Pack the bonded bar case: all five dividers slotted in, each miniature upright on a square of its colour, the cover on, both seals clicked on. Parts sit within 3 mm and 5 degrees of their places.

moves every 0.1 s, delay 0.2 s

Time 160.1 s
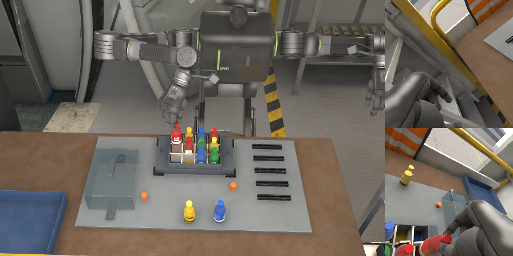C546 R485725468498600495447494415003t515533624i516557626m506545563r490542556l478541551e428687525 L647718480500600494504506600021t515478624i515428626m507457574r490460566l479461559e680714564

hold
R499499501
hold
R499501501
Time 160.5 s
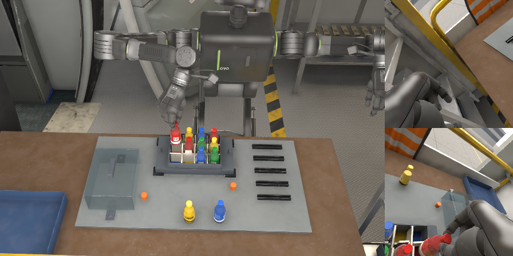C546 R485725468498600495447494415003t515533624i516557626m506545563r490542556l478541551e427687525 L647718480500600494504506600021t515478624i515428626m507457574r490460566l479461559e680714564

R498510501501500499500
R498522500501500497500
R497535500
R498541500
R499535501e497513497
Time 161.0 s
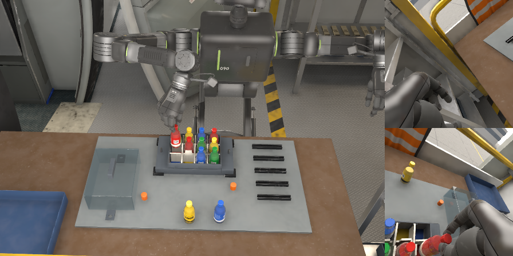C546 R485732468500600496447496415003t515533624i516557626m506545563r490542556l478541551e426691525 L647718480500600494504506600021t515478624i515428626m507457574r490460566l479461559e680714564

R500523501e500505498
R500511501e500502499
hold
R499500501
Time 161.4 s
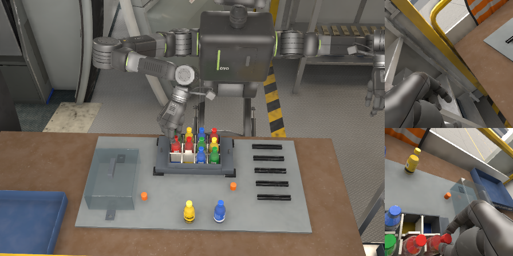C546 R485743468500600495447496415003t515533624i516557626m506545563r490542556l478541551e425694524 L647718480500600494504506600021t515478624i515428626m507457574r490460566l479461559e680714565

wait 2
R499500501500501500500t501507498i501493498
R499500501500502500500t500501500i500500501
R499500500500501500500t500499500i500501500
R499499500500499500500t500498500i500501499
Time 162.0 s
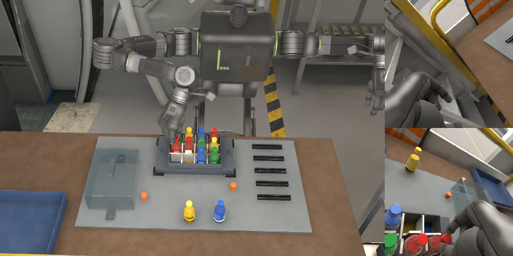C546 R485743468500600496447496416004t515532624i516557626m506545563r490542556l478541551e425694524 L647718480500600494504506600021t515478624i515428626m507457574r490460566l479461559e680714565

Rt500498500i500502499
R499496501t500497500
R499489501t500492500i499510500m500499504r500500503l500500502
R499481500500499500500i499511500r500499504l500499503
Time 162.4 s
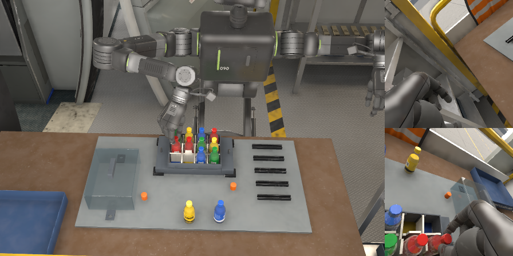C546 R485743468500600496447496415007t515530625i516559626m506545563r490542556l478541551e425694524 L647718480500600494504506600021t515478624i515428626m507457574r490460566l479461559e680714565

R500473494500497500500t500496500m500498505r500498508l501498506
R502470486500494500500m500500506r500499506
R505478470500491500500m500500505l500500503
R508491456500489500500m500501504r500500502l500500502
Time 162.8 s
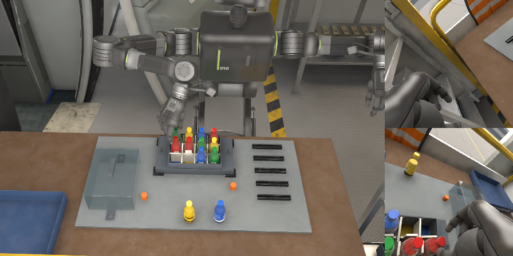C546 R485735467500600496449496414018t515523625i515570626m506543568r490540562l479540556e426691524 L647718480500600494504506600021t515478624i515428626m507457574r490460566l479461559e680714565

R510502446500488501500r500500502l500500502
R511506443499487501500m500500502e520504478
R511507443499487501500r500500501e520505479
R510507443498487500500e522507478
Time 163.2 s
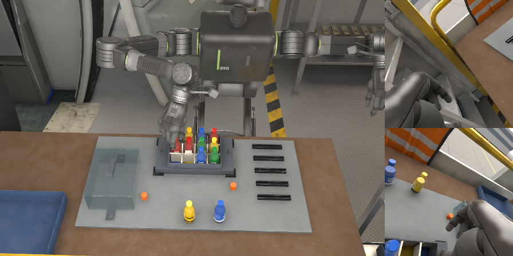C546 R488732449500600497463497407019t515523625i515571626m507544573r490540565l478539559e433692517 L647718480500600494504506600021t515478624i515428626m507457574r490460566l479461559e680714565

R510507443498487500500
R510508443499486500500
R511507444499486501500
R510506448498488501500
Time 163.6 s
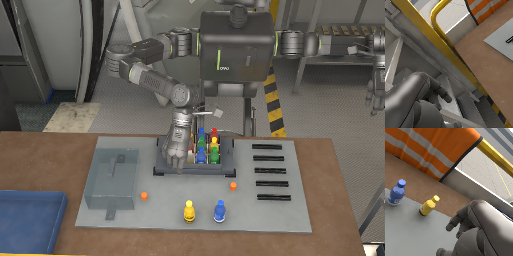C546 R493735426500600496480496402019t515523625i515571626m507543574r490540566l478539559e443695508 L647718480500600494504506600021t515478624i515428626m507457574r490460566l479461559e680714565

R508505459498491500500
R504503473499494500500
R501501487499497500500
hold
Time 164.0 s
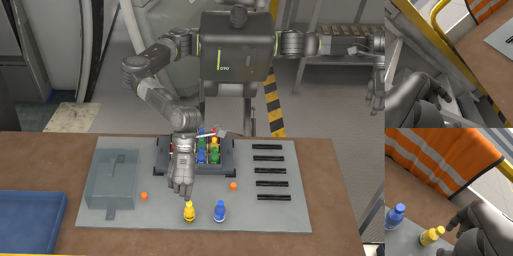C546 R497738407500600496496496400019t515523625i515571626m507543574r490540566l478539559e455699500 L647718480500600494504506600021t515478624i515428626m507457574r490460566l479461559e680714565

hold
hold
hold
R499506500
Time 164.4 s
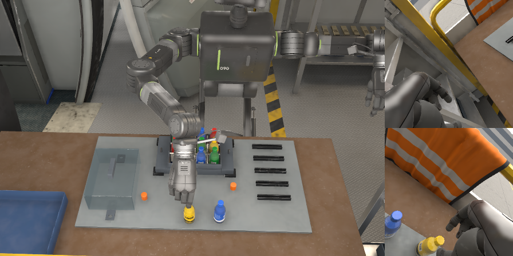C546 R497738405500600495497495400019t515523625i515571626m507543574r490540566l478539559e456699499 L647718480500600494504506600021t515478624i515428626m507457574r490460566l479461559e680714565

R500512500499499500500
R499517500
R499515500
R498510501
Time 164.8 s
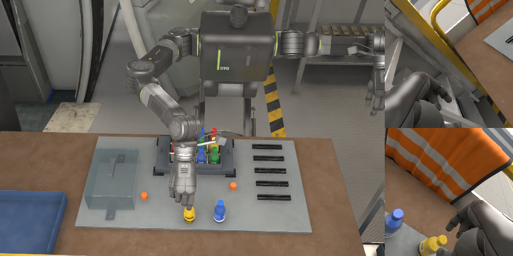C546 R497742405500600494497494400019t515523625i515571626m507543574r490540566l478539559e455701499 L647718480500600494504506600021t515478624i515428626m507457574r490460566l479461559e680714565

R499503501
hold
hold
hold
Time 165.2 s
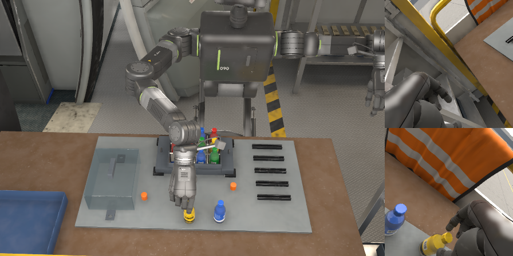C546 R497745405500600494497494400019t515523625i515571626m507543574r490540566l478539559e455702499 L647718480500600494504506600021t515478624i515428626m507457574r490460566l479461559e680714565

Rt500504500i500496500
Rt500506500i500493500
Rt500506500
Rt500505500i500493500
Rt500505500i501493500
Rt500505500i501493500
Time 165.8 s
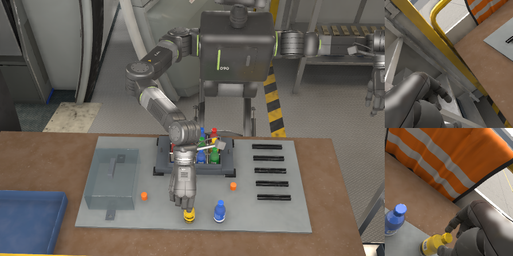C546 R497745405500600494497494400010t515529625i515565626m507543574r490540566l478539559e455702499 L647718480500600494504506600021t515478624i515428626m507457574r490460566l479461559e680714565

Rt500505500i501493500
Rt500502499i500496499
Rt501507498i501492497m500500499r500500499
Rt501512496i502488495m500500497r500500497l501500497
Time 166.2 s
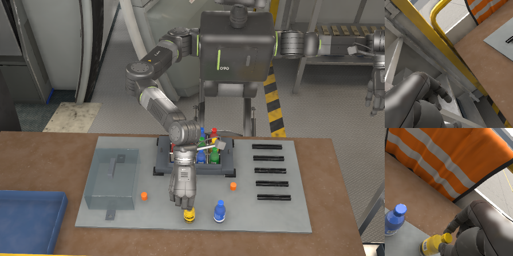C546 R497745405500600494497494400003t515533625i516559627m507543574r490540566l478539559e455702499 L647718480500600494504506600021t515478624i515428626m507457574r490460566l479461559e680714565

R499498501t501515495i502486495
R499492502500501499500i502487495m500500497r500500497
R499486505500502499500t502515495i503486495m500500497r500500497l501500498
R499480517500506500500m500500497l500500498
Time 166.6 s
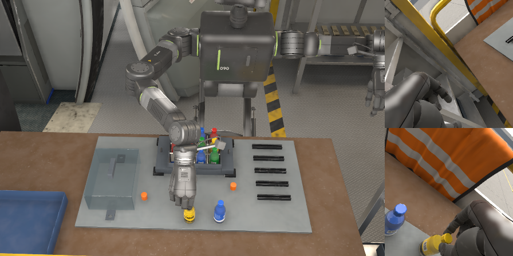C546 R497745405500600494497494400002t515533624i516557626m507543571r490540563l479539557e455702499 L647718480500600494504506600021t515478624i515428626m507457574r490460566l479461559e680714565

R499478531500510500500i502486495m500500497r500500497l500500498
R499478544500513500500t502514496m500500497r500500497l500500498
R498481551500514500500
R498484554500514500500m500500497r500501497l500501498
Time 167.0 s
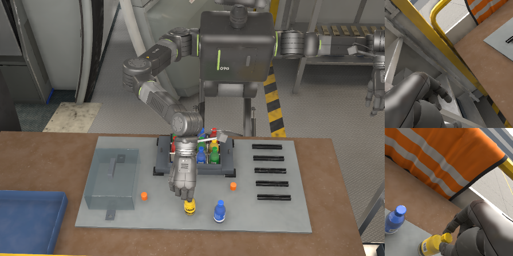C546 R497737412500600494488494401002t515534624i516558626m507544567r490540560l479540554e449696503 L647718480500600494504506600021t515478624i515428626m507457574r490460566l479461559e680714565

R497485554501515500500
R498485553501515500500
R498485553501515500500m500501498r499501499l500501499e491482514
R498485553501514500500e493481514
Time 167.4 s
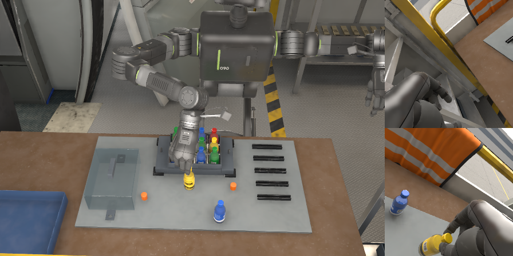C546 R496731433499600494469494405002t515533624i516558626m507544564r490541557l479540552e442690510 L647718480500600494504506600021t515478624i515428626m507457574r490460566l479461559e680714565

R498486549501513500500
R498488538501510500500t503515495r500502499
R498492526501507500500
R499496513501504500500
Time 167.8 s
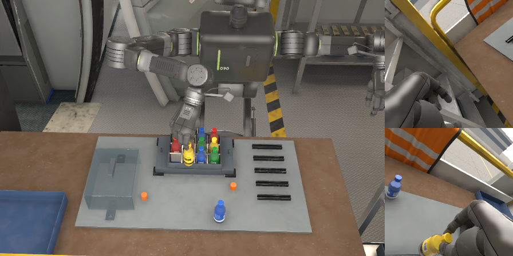C546 R496726452498600494452493413003t515533624i516558626m507545563r490542556l478541551e439684515 L647718480500600494504506600021t515478624i515428626m507457574r490460566l479461559e680714565

hold
hold
hold
hold
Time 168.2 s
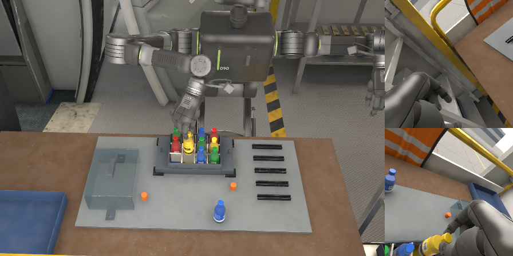C546 R496725457497600495448494415002t515534624i516558626m507545563r490543556l478541551e439684515 L647718480500600494504506600021t515478624i515428626m507457574r490460566l479461559e680714565

R497510501
R496522501500500499500
R497536500
R499541500
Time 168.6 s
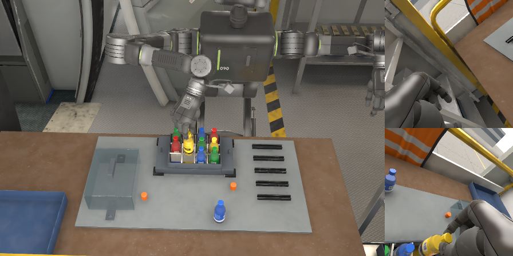C546 R495729457497600495447494415002t515534624i516558626m507545563r490543556l478541551e438685515 L647718480500600494504506600021t515478624i515428626m507457574r490460566l479461559e680714565

R499536501
R499524501
R499510501
hold
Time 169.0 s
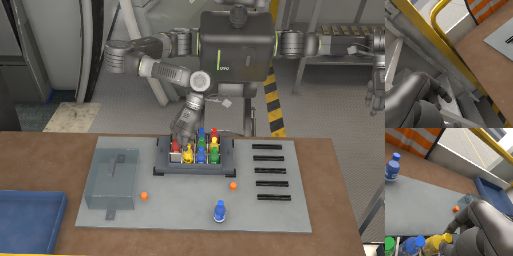C546 R495742457498600495448495415002t515534624i516558626m507545563r490543556l478541551e437692513 L647718480500600494504506600021t515478624i515428626m507457574r490460566l479461559e680714565

hold
hold
R498500501500501500500t502511497i502489496
Rt501504499i501496499
Rt500499500i500501500
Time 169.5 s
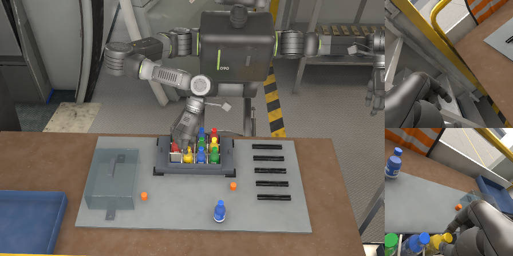C546 R495743457498600495447494415002t515534624i516558626m507545563r490543556l478541551e437692513 L647718480500600494504506600021t515478624i515428626m507457574r490460566l479461559e680714565

R499499501500499500500t500499500i500501500
R499498500t500498500i499502500
R499496500t500498500i499502500
R499491501t500494500i499507500m500500502r500499501l500499501
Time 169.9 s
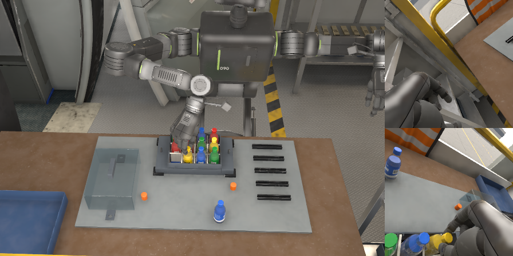C546 R495743457498600495448494415006t515532624i516560626m507545563r490543556l478541551e437692513 L647718480500600494504506600021t515478624i515428626m507457574r490460566l479461559e680714565

R500484501t500491500i499510500r500499502l501498503
R501474497500497500500t500493500m500499507r500498506l501498505
R504469491500494500500t500497500m500499504r500499504
R509476478500492500500m500498505r500497504
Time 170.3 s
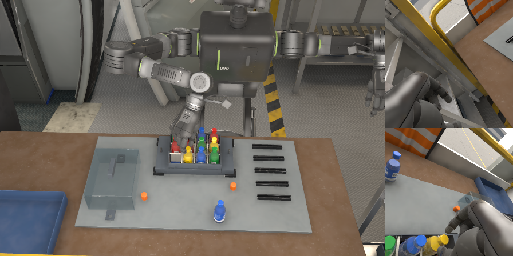C546 R496738456498600495449494414018t515524625i515569626m507544566r490542559l479539554e437690514 L647718480500600494504506600021t515478624i515428626m507457574r490460566l479461559e680714565

R516489466500490500500m499499504r500498504l500500502
R521500457500488500500
R523504453499486500500l500500502e524505482
R522506452499486500500m500501502r500501501e525507482
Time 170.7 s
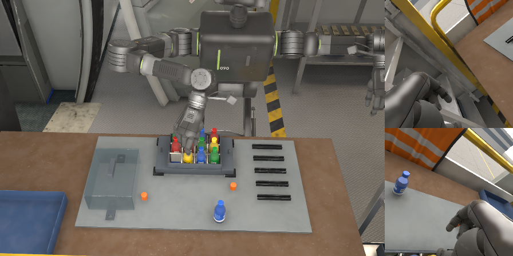C546 R503732442498600495462495407018t515523625i515571626m506542572r490539564l478539557e443689510 L647718480500600494504506600021t515478624i515428626m507457574r490460566l479461559e680714565

R522507452499487500500r500501501l500500502e528509481
R523506452499487499500i500499499r500501501
R523507453499487499500m500501501
R523507453499487500500
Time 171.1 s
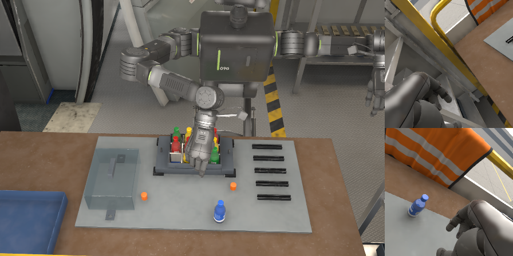C546 R511735425499600495478495403018t515523625i515571626m506543573r490540565l478539559e454692502 L647718480500600494504506600021t515478624i515428626m507457574r490460566l479461559e680714564

R521506457499488500500m500500501
R516504467499490500500
R510503478499493500500
hold
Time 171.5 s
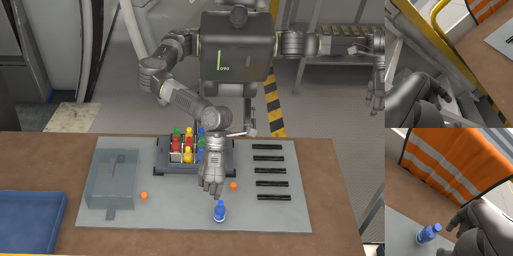C546 R519737408500600495494495400018t515523625i515570625m506543574r490540566l478539560e469697496 L647718480500600494504506600021t515478624i515428626m507457574r490460566l479461559e680714565

R500500498
hold
hold
hold
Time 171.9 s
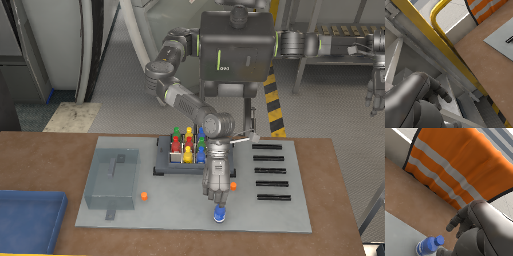C546 R520738406500600494497494400018t515523625i515570625m506543574r490540566l478539560e472698495 L647718480500600494504506600021t515478624i515428626m507457574r490460566l479461559e680714565

hold
hold
R500498501
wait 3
R499505501500500499500
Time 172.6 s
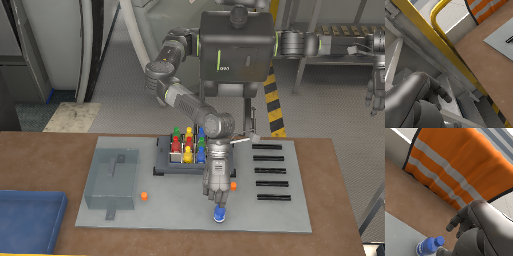C546 R521738405500600494497494400018t515523625i515570625m506543574r490540566l478539560e472698495 L647718480500600494504506600021t515478624i515428626m507457574r490460566l479461559e680714565

R499512500
R498517500
R499515500
R499509501
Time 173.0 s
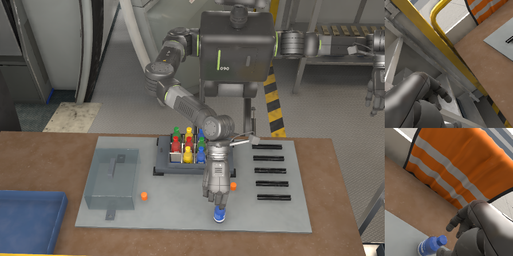C546 R521742405501600495496495400018t515523625i515570625m506543574r490540566l478539560e471700495 L647718480500600494504506600021t515478624i515428626m507457574r490460566l479461559e680714565

R499503502
R499499502
hold
hold
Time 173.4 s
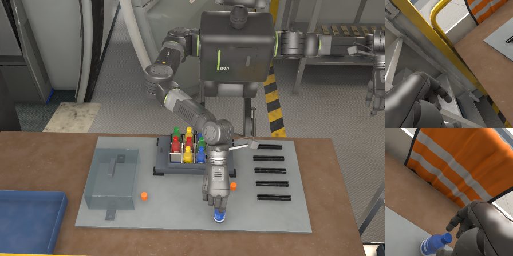C546 R520744405500600495496495400018t515523625i515570625m506543574r490540566l478539560e471701494 L647718480500600494504506600021t515478624i515428626m507457574r490460566l479461559e680714565

Rt500506500i500496500
hold
Ri500496500
Rt500505500i500496500
Rt500504500i500496500
